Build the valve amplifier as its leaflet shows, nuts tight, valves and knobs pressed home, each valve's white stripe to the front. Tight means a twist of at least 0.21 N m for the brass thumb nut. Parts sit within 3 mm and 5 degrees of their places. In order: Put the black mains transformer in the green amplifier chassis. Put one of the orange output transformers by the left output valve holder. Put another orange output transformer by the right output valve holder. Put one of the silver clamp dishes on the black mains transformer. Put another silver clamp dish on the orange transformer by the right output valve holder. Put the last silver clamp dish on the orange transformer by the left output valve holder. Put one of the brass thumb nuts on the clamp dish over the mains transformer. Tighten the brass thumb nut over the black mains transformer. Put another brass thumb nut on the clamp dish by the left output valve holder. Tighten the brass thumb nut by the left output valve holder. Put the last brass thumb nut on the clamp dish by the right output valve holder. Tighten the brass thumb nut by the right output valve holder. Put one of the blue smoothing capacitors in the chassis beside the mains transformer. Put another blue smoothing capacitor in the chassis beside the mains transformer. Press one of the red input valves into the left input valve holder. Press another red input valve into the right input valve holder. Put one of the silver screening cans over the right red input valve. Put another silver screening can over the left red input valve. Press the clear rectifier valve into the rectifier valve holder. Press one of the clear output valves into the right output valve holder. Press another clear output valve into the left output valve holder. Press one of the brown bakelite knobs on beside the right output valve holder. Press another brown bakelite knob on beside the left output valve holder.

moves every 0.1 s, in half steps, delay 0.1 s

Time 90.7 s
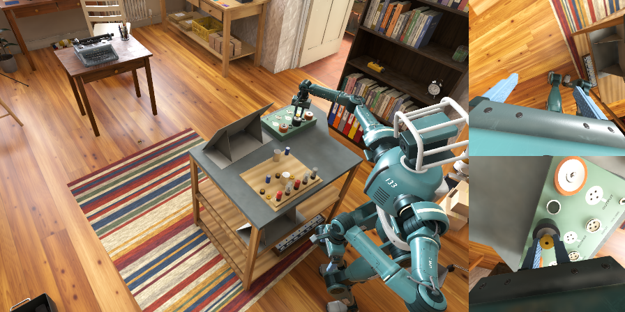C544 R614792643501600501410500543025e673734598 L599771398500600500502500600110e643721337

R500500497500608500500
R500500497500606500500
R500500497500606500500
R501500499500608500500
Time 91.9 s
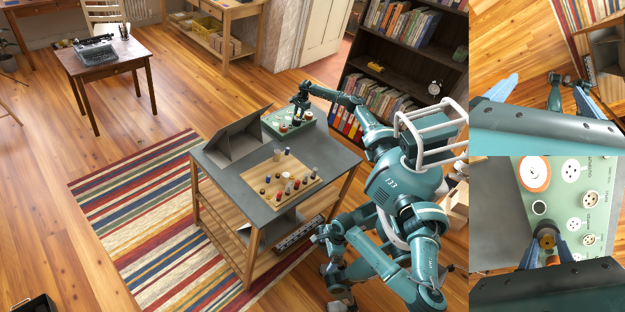C544 R614792643501600501423500564033e673734598 L599771398500600500502500600110e643721337

R500500500500392500500
R500500500500394500500
R500500500500394500500
R500500500500392500500
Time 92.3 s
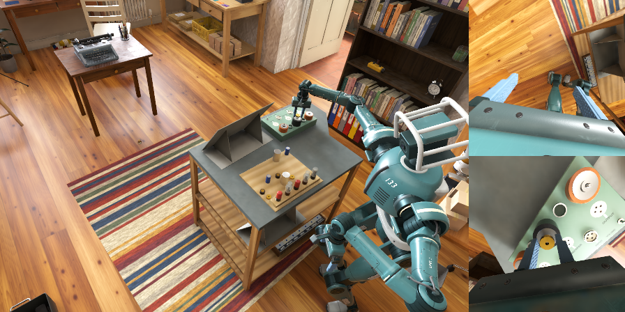C544 R614792643501600501401501489033e673734598 L599771398500600500502500600110e643721337

R500500500500392500500
R500500500500392500500
R500500500500392500500
R500500500500394500500
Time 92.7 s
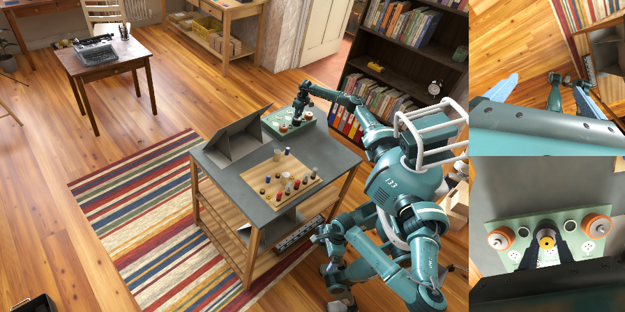C544 R614792643501600501432501427033e673735598 L599771398500600500502500600110e643721337

R500500500500394500500
R500500500500392500500
R500500500500392500500
R500500500500392500500
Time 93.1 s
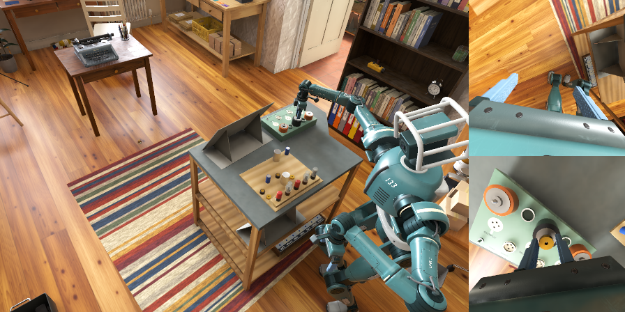C544 R614792643501600501516501401033e674735598 L599771398500600500502500600110e643721337

R500500500500392500500
R500500500500394500500
R500500500500394500500e500496500
R500500500500392500500
